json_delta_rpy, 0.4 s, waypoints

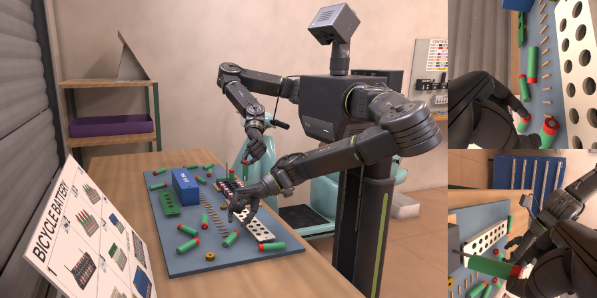R 423 68 152, 72 26 -64, -34 94 0, 5, tips 12 27 105, 13 52 105, 5 38 53, -9 36 47, -18 35 43. L 523 261 55, 52 38 -76, -71 69 -14, 13, tips 13 -22 104, 13 -58 106, 5 -36 62, -9 -34 55, -18 -33 50. Base. Camera 791 997 461, -29 -92 -26, -95 30 -1

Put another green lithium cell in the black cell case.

{"right": {"position": {"x": 0.3, "y": -0.7, "z": -18.1}, "rotation": {"roll": 0.2, "pitch": 1.4, "yaw": 0.0}, "grip": 0.00, "thumb": {"thumb_x": 2.2, "thumb_y": 18.9, "thumb_z": -7.0}, "index": {"index_x": 3.2, "index_y": -18.2, "index_z": -6.9}, "middle": {"middle_x": 0.0, "middle_y": 0.0, "middle_z": -0.1}, "ring": {"ring_x": -0.3, "ring_y": -0.6, "ring_z": 0.6}, "little": {"little_x": 0.6, "little_y": -0.8, "little_z": 0.7}}, "left": {"position": {"x": 0.0, "y": -0.2, "z": 0.1}, "thumb": {"thumb_x": 0.0, "thumb_y": 0.1, "thumb_z": 0.0}, "index": {"index_x": -0.1, "index_y": 0.3, "index_z": 0.0}, "middle": {"middle_x": -0.1, "middle_y": 0.7, "middle_z": -0.5}, "ring": {"ring_x": -0.1, "ring_y": 0.3, "ring_z": 0.3}, "little": {"little_x": 0.3, "little_y": 0.0, "little_z": 0.1}}}
